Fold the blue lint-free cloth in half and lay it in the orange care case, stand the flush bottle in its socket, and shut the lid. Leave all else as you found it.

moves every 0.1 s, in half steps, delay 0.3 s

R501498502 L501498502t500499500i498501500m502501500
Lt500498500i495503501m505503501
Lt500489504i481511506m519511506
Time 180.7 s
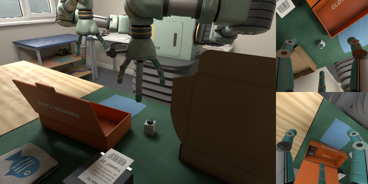C526 R449552451500600500583500444142t500418647i571541647m429541647e410515505 L503559386500600500417500556142t500582647i571459647m429459647e573505378

Lt500488503i481511505m519511505
Lt500489503i481511504m519511504
Lt500493501i481511502m519511502
Lt500493500i481511500m519511500
Lt500494500i481511499m519511499
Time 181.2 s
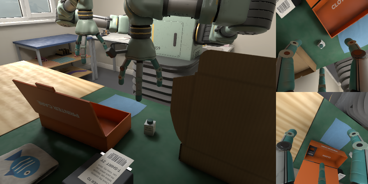C526 R448552451500600500583500444142t500418647i571541647m429541647e410515505 L503559386500600500417500556114t500571650i554469652m446469652e573505378

Lt500493499i481511497m519511497
Lt500491499i484509497m516509497
Lt500489498i485509497m515509497
Lt500488497i487508497m513508497
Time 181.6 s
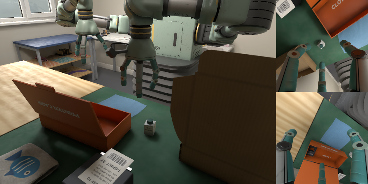C526 R448552451500600500583500444142t500418647i571541647m429541647e410515505 L503559386500600500417500556074t500562650i532482652m468482652e573505378

Lt500491497i489506497m511506497
Li493504498m507504498
hold
Lt500499500
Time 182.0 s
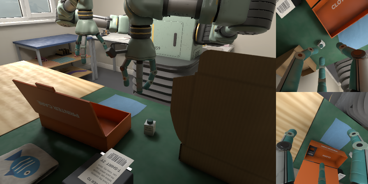C526 R448552451500600500583500444142t500418647i571541647m429541647e410515505 L503559386500600500417500556038t500548648i514492648m486492648e573505378

L504496502
hold
L505496503
L504496502
hold
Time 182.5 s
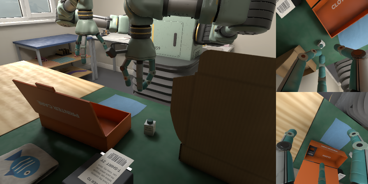C526 R448552451500600500583500444142t500418647i571541647m429541647e410515505 L503559386500600500417500556027t500545646i509495647m491495647e573505378

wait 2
Rt500501499i498499499m502499499
Rt500509503i489493504m511493504
Rt500512504i481489506m519489506
Rt500513503i481489504m519489504
Ri481489503m519489503
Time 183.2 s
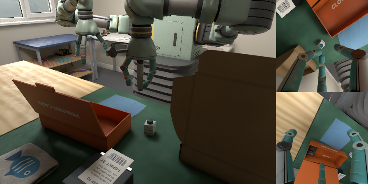C526 R448552451500600500583500444142t500419646i569540647m431540647e410515505 L504559386500600500417500556027t500545646i509495647m491495647e573505378

Rt500506500i481489501m519489501
Rt500507500i481489499m519489499
Rt500508500i481489498m519489498
Rt500509499i483490497m517490497
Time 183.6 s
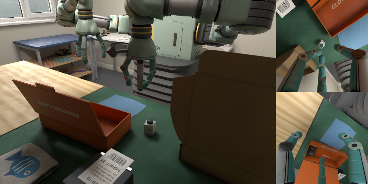C526 R448552451500600500583500444101t500433650i547527652m453527652e410515505 L504559386500600500417500556027t500545646i509495647m491495647e573505378

Rt500510498i486492498m514492498
Rt500511498i487493498m513493498
Rt500510497i487493497m513493497
Rt500506498i489494497m511494497
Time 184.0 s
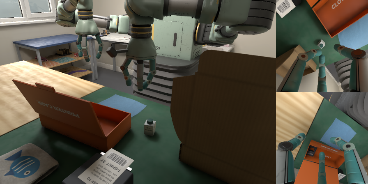C526 R448552451500600500583500444060t500444650i525514650m475514650e410515505 L504559386500600500417500556027t500545646i509495647m491495647e573505378

hold
hold
R504496502
R505494503
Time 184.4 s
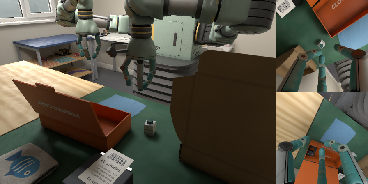C526 R448552451500600500583500444031t500455647i511506647m489506647e410515505 L504559386500600500417500556027t500545646i509495647m491495647e573505378

hold
R504496502
hold
hold
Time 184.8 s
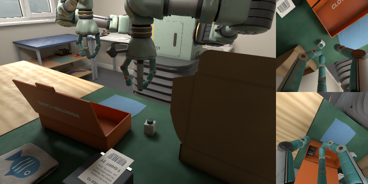C526 R449552451500600500583500444027t500455646i509505647m491505647e410515505 L504559386500600500417500556027t500545646i509495647m491495647e573505378

R506506501500490500500 L502504512500490500500
R510516500500478500500 L499510521500478500500
R517530499500460500500 L498522535500460500500
R522538498500448500500 L497528544500448500500
R523544499500440500500 L496534552500442500500
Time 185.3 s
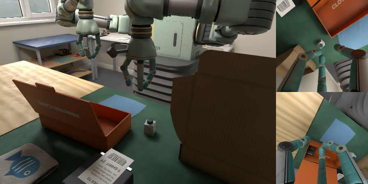C526 R449553451500600500586500449027t500455646i509505647m491505647e410516505 L503560387500600500414500551027t500545646i509495647m491495647e573506378

R524546498500438500500 L495534553500440500500
R526548500499438498500 L496534555500438500500
R526548500499438498500 L496534552502436499500
R524548501499438498500 L497534554502436499500
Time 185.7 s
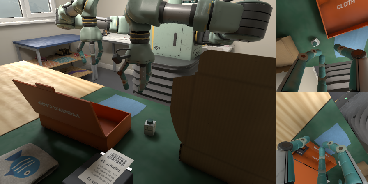C526 R453561451500600501598500482027t500455646i509505647m491505647e410519503 L502566396501600500402501519027t500545646i509495647m491495647e570512377

R524546498500438500500 L495534553502438499500
R524548498500440500500 L496536555500438500500
R524548498500440500500 L496538555500438500500e464556506
R526550500500440500500 L496542555500440500500
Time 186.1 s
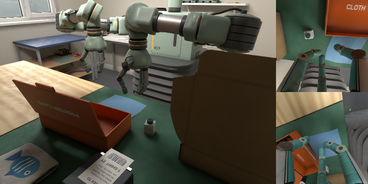C526 R457570451501600501598499521027t500455646i509505647m491505647e410523501 L501572405501600501402501480027t500545646i509495647m491495647e565519377

R524550498499442498500 L494546556500442500500
R526554497499444498500 L494550556500444500500
R526556500500446500500 L495552558502446499500
R524548498500452500500 L495548551502452499500
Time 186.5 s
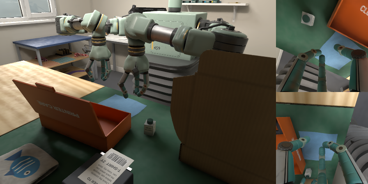C526 R461580450501600501583499556027t500455646i509505647m491505647e411527498 L500580415501600501417501445027t500545646i509495647m491495647e559529378

R520540499500462500500 L497540541500462500500
R513522500500478500500 L500524526500476500500
hold
R504500502500498500500
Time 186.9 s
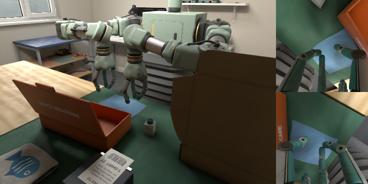C526 R465589450501600502562498578027t500455646i509505647m491505647e412531495 L499589424501600502437502422027t500545646i509495647m491495647e553539381

hold
hold
R500512497 L500512497
R499528496 L497528497
R497542493 L498544494
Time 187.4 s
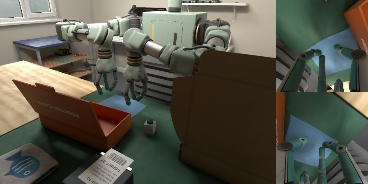C526 R466591450501600502559498581027t500455646i509505647m491505647e412532494 L499591426501600502441502419027t500545646i509495647m491495647e552541382

R497546493 L498546494
R498540494 L498540494
R500530497 L499532498498500501500
R502522499 L502524499
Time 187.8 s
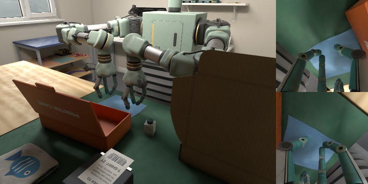C526 R465598448501600502559498581027t500455646i509505647m491505647e413536494 L498598425501600502441502419027t500545646i509495647m491495647e553545382

R503520500 L503520500
hold
hold
R501498502
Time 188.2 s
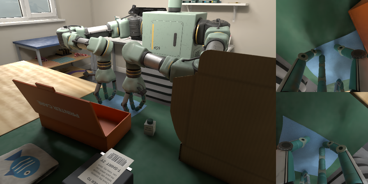C526 R465603448501600502559498581027t500455646i509505647m491505647e413540494 L498603424501600501441502419027t500545646i509495647m491495647e554548382

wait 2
R503502500 L501500502
R503504500 L501502502
hold
R500504500
hold
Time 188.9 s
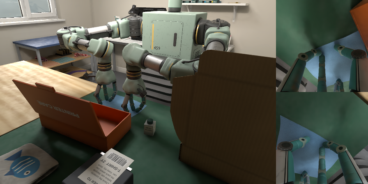C526 R465604448501600501559498581027t500455646i509505647m491505647e413540494 L498604424501600501441502419027t500545646i509495647m491495647e554549383

hold
hold
R501502502
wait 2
Lt500490500
Lt500488504
Lt500488503
Lt500486502
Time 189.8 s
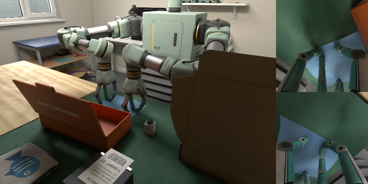C526 R465604448501600501559498581027t500455646i509505646m491505647e413540494 L498604424501600501441502419027t500545646i509495647m491495647e554549383

Lt500481499
Lt500479498
Lt500478496
Lt500478494
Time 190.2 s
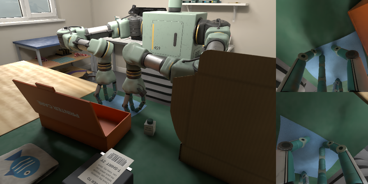C526 R465604448501600501559498581027t500455646i509505646m491505647e413540494 L497603423499600500441500419021t500536651i509495647m491495647e554548382

L508508506t500479494
hold
hold
hold
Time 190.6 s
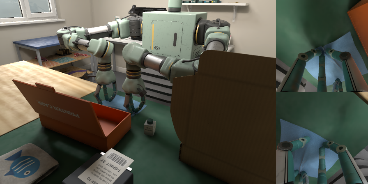C526 R465604448501600501559498581027t500455646i509505646m491505647e413540494 L497604424500600500441500419006t500513647i509495647m491495647e554549382

Rt500510500
Rt500511504
Rt500512503
Rt500514502
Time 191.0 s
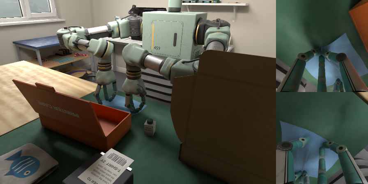C526 R465604448501600501559498581027t500456646i509505646m491505647e413540494 L497604424500600501441501419003t500508647i509495647m492494647e554549382

R505506506503500497500t500519499
Rt500520498
Rt500522496
Rt500522495
